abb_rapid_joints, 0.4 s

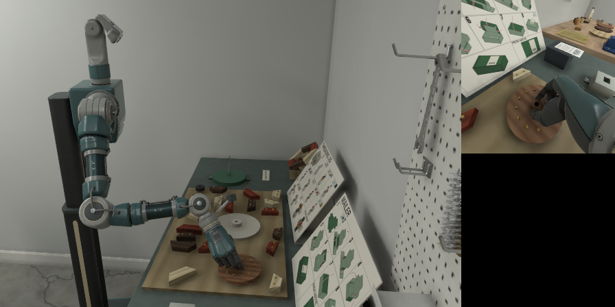R joints 0 36 2 95 -1 -68 100, 518 -467 907, 47 6 -88, 12 -99 0, 11, tips 15 29 124, 15 66 125, 6 44 71, -10 40 63, -21 39 57. Torso joints 834. Base. Camera 384 -1455 1648, 10 93 -35, 99 -11 0
MoveAbsJ [-0.4,36.4,2.2,95.0,-0.7,-67.8,99.7], vmax, fine, tool0;
g_MoveTo 10.5;
Set_thumb [14.7,29.3,124.2];
Set_index [15.0,65.8,124.9];
Set_middle [6.2,43.8,70.9];
Set_ring [-9.6,40.2,63.0];
Set_little [-20.8,39.4,56.7];
Set_torso [834.2];
Set_base [0.0,0.0,0.0];

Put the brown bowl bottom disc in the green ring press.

MoveAbsJ [-0.7,38.9,1.5,104.7,4.0,-73.3,95.6], vmax, fine, tool0;
g_MoveTo 0.0;
Set_thumb [16.1,38.3,122.2];
Set_index [16.5,55.8,122.7];
Set_middle [6.2,43.9,65.8];
Set_ring [-9.5,40.1,59.0];
Set_little [-21.0,39.9,53.5];
